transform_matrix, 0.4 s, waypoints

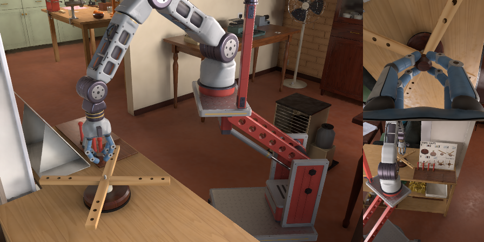R 693 391 902, 0 0 -100, -92 -38 0, 9, tips 19 -12 146, 18 14 146, -18 15 146, -18 -15 146. Base. Camera 471 1413 1548, -6 -89 -45, -100 6 1
matrix: 0.384 -0.923 0.000 0.693 -0.923 -0.384 -0.003 0.391 0.003 0.002 -1.000 0.902; gripper: 0.009; thumb: 0.019 -0.012 0.146; index: 0.018 0.014 0.146; middle: -0.018 0.015 0.146; ring: -0.018 -0.015 0.146
base: 0.000 0.000 0.000

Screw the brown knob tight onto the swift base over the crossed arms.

matrix: 0.459 -0.888 -0.001 0.680 -0.888 -0.459 -0.002 0.414 0.001 0.002 -1.000 0.879; gripper: 0.000; thumb: 0.018 -0.008 0.145; index: 0.018 0.009 0.144; middle: -0.018 0.009 0.144; ring: -0.018 -0.009 0.144
